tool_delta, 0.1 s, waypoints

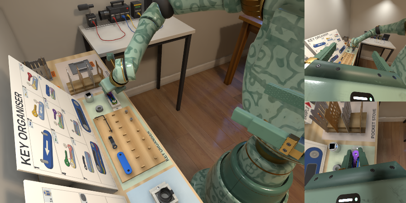R -177 532 637, -46 77 45, 70 0 72, 20. L 179 223 236, -67 7 74, 74 12 66, 110. Base. Camera 577, 1 69 73, 100 -1 0

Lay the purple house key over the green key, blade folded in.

R497500502501500498494 L500500500 B500500500
